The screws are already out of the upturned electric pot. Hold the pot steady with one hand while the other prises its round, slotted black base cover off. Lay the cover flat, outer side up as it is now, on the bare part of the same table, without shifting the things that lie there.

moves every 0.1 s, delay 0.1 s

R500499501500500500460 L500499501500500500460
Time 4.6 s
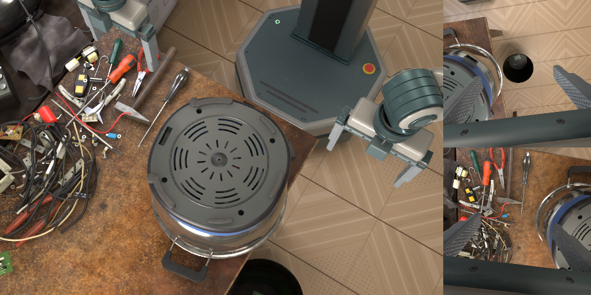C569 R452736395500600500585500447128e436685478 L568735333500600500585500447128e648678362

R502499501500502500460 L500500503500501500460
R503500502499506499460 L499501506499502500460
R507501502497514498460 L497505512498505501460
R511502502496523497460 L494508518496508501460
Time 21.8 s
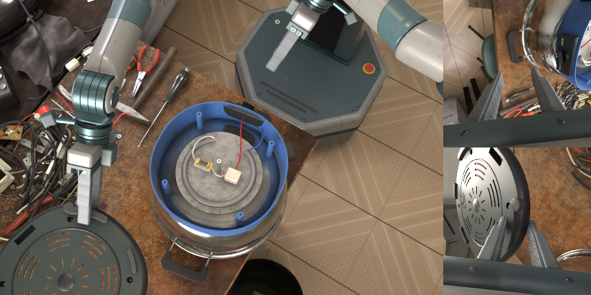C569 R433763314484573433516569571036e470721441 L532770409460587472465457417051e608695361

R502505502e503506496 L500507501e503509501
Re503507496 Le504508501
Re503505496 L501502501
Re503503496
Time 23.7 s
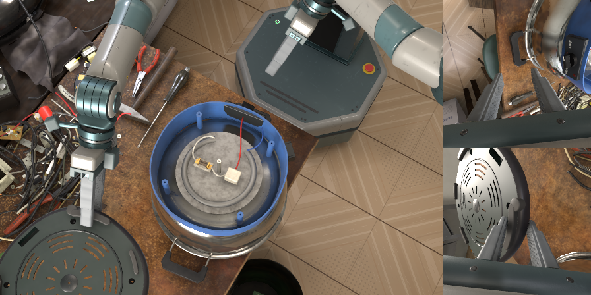C569 R433769314484573433516569571036e469727441 L532776409460587472465457417051e608701362

R501512502e503513496 L500513501e503516500
R502509502e503510496 L501510501e503512500
R502506502e502507496 L501507501e503509500
R501505502e503506496 L501507502e503509501
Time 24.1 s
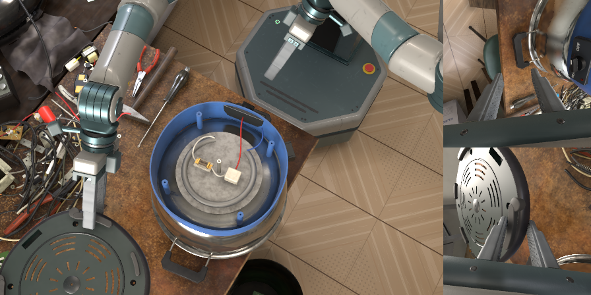C569 R433774314484573433516569571036e470731441 L532781409460587472465457417051e608705361

R501506503e503511496 L501508502e503511501
R501507502e502509496 L500509501e502511501
R501509502e502510497 L500511501e502512501
R501507502e502508497 L500509501e503511501
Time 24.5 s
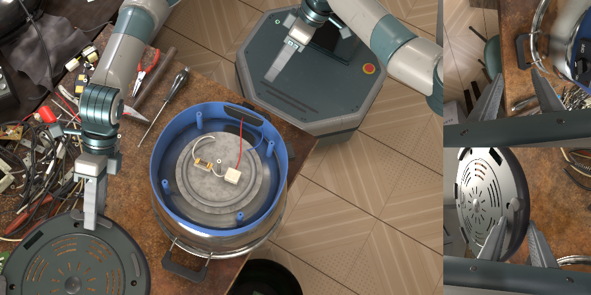C569 R433776314484573433516569571036e470734441 L532783409460587472465457417051e608708361

R501507503 L501508501e503512501
R501512502e502515496 L501514501e503517501
R501516502e503517496 L501517501e503519500
R501513502 L500515501e503517500
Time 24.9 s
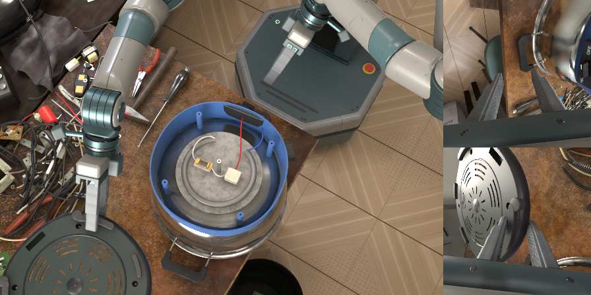C569 R433780314484573433516569571036e469738441 L532787409460587472465457417051e608711362

R501517502e503518496 L500519501e502521500
Re504516496 Le503517501
Re504509496
Re503504496
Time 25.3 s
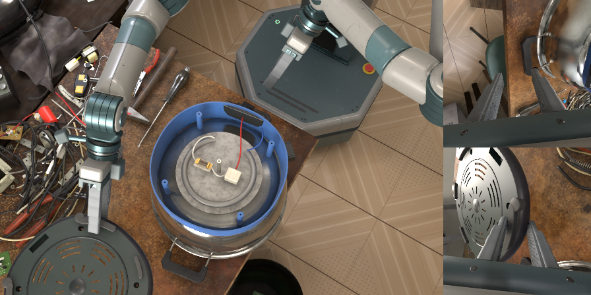C569 R433785314484573433516569571036e470743441 L532792409460587472465457417051e608717361

Re502502496
Re502501496
Re502500496
Re502500496
Re502500496
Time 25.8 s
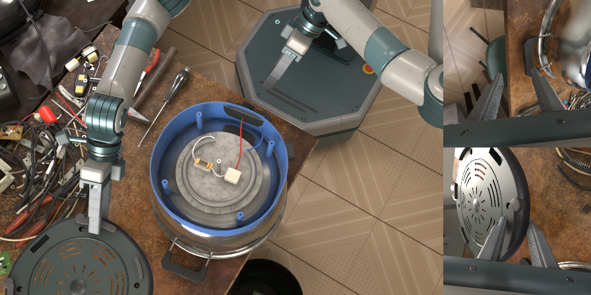C569 R433786314484573433516569571036e470744441 L532793409460587472465457417051e608718361

Re502500496
Re502500496
Re502500496
Re502500496
Re502500496
Re502500496
Re502500496
Re502500496
Re502500496
Re502500496
R501498503
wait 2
R501506502
R501518501
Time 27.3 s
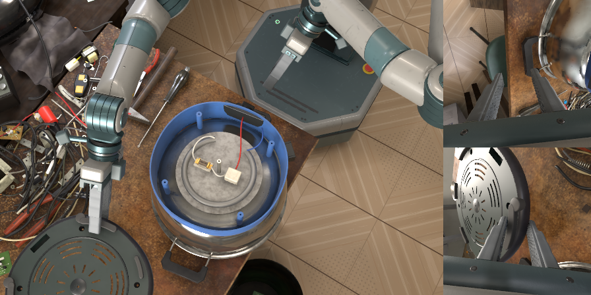C569 R433786315484573433516569571036e469745441 L532793409460587472465457417051e608718361

R501528501
R501531501
R501528502
R501525502
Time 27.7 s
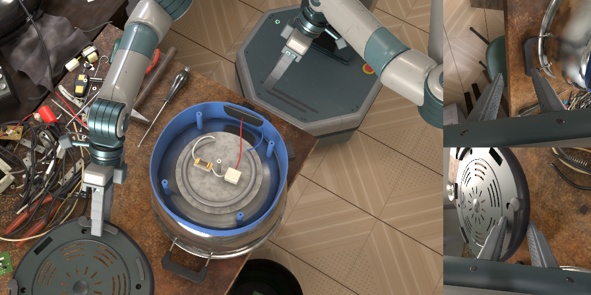C569 R433793314485572433516569571036e471748441 L532793409460587472465457417051e608718361

R501520502
R501517502
R501512503
hold
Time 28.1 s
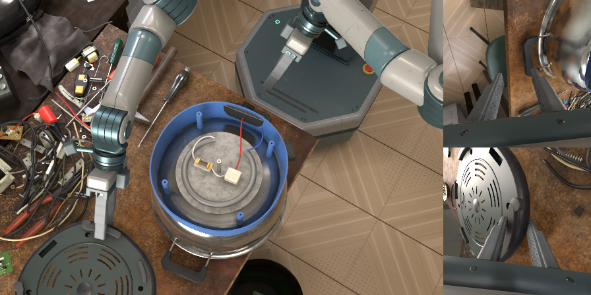C569 R433801314484572433516569571036e472751441 L532793409460587472465457417051e608718361

hold
hold
R501498502
hold
hold
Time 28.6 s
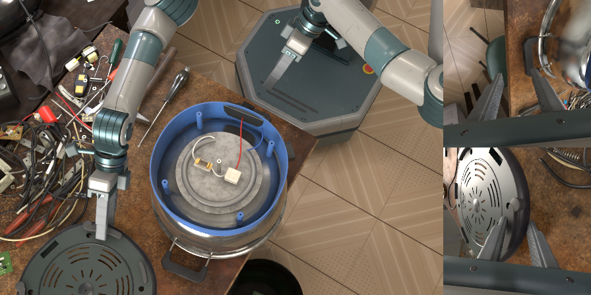C569 R433803315484573433516569571036e473751441 L532793409460587472465457417051e608718361

R501498502
R502503502
R502510503
R502516503
R502519503
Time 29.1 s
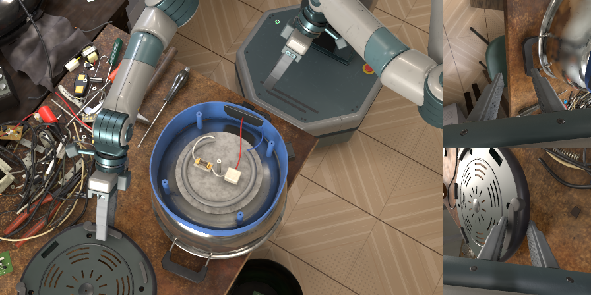C569 R433805315484573433516569571036e473752440 L532793409460587472465457417051e608718361

R502517503
R502515504
R502509503
hold
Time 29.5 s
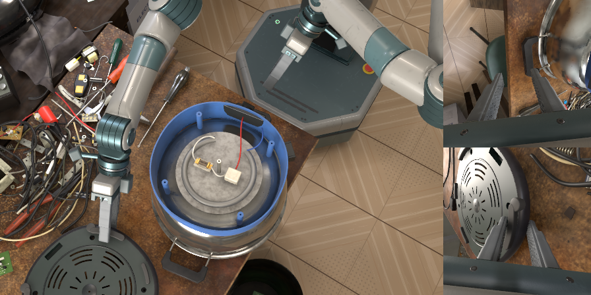C569 R433811315484572433516569571036e475754440 L532793409460587472465457417051e608718361

hold
hold
hold
hold
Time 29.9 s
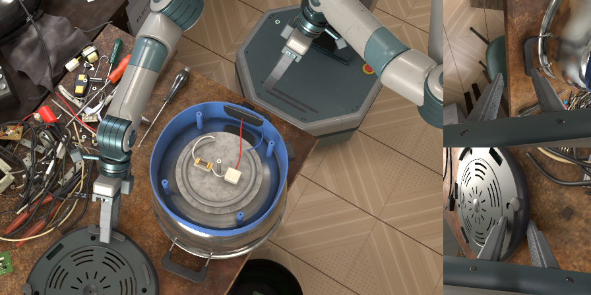C569 R433813315484573433516569571036e476754439 L532793409460587472465457417051e608718361

R501497501499500500510
R501495500e523477481
R500495501e512486490
R502496505
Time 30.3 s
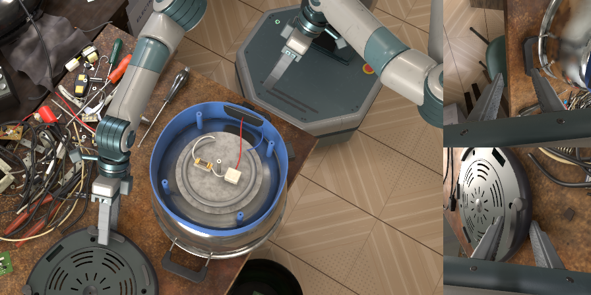C569 R433812314485572432516569570046e478752438 L532793409460587472465457417051e608718361

R503497511
R504498515
R505494516
R504490516
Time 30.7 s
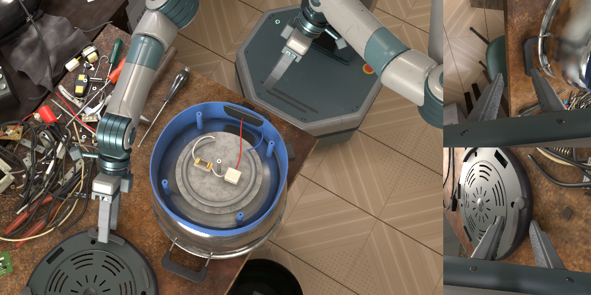C569 R433811316484572433516569570046e473755441 L532793409460587472465457417051e608718361

R503478518
R503468524
R503457530
R503450535
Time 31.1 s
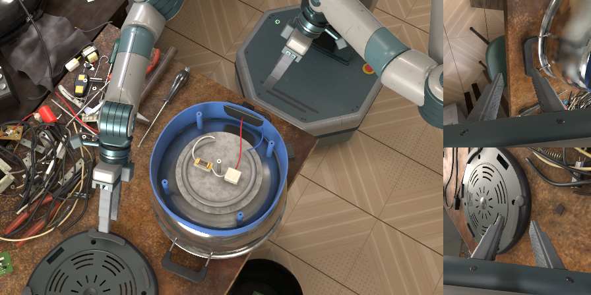C569 R434805321484572432516569570046e464759449 L532793409460587472465457417051e608718361

R503445537
R504444538
R504446535
R504451532
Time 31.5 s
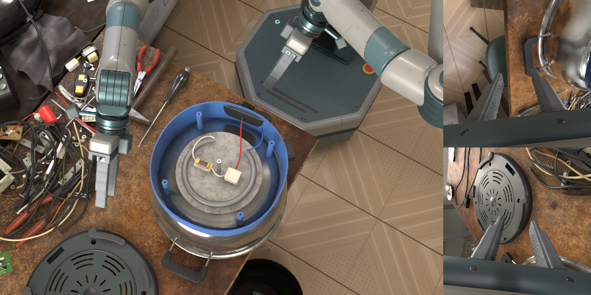C569 R435789332484572432516570570046e452758460 L532793409460587472465457417051e608718361

R503461524
R502472517
R501484510
hold
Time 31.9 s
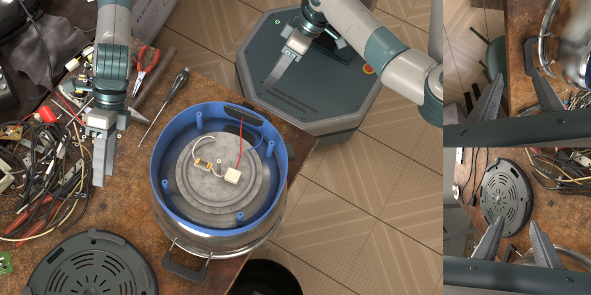C569 R435778340484572432516570570046e446755466 L532793409460587472465457417051e608718361

R501495503
hold
hold
hold
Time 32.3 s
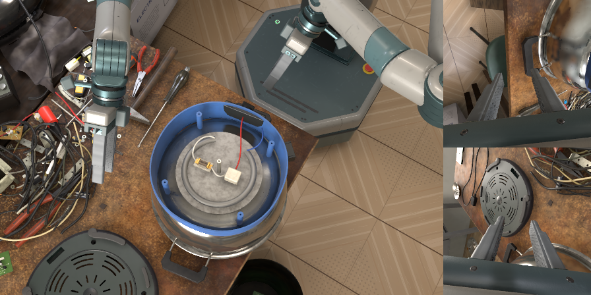C569 R435776340484572432516569570046e445754467 L532793409460587472465457417051e608718361

hold
hold
hold
hold
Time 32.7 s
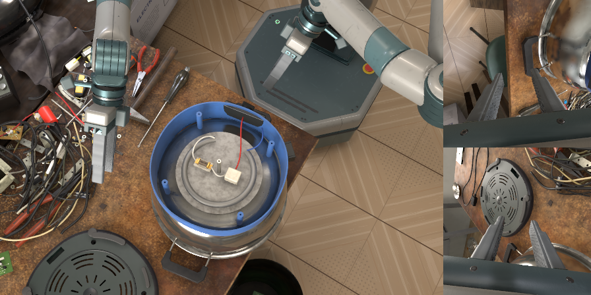C569 R435776340484572432516569570046e445754467 L532793409460587472465457417051e608718361

hold
hold
hold
hold
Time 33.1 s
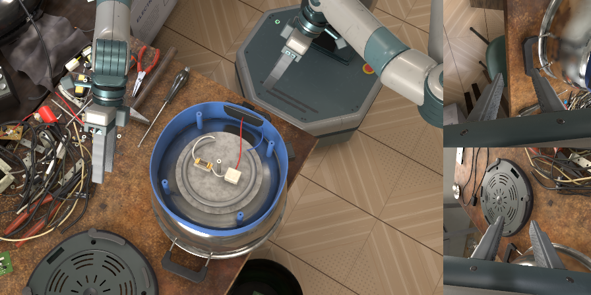C569 R435776340484572432516569570046e445754467 L532793409460587472465457417051e608718361

done
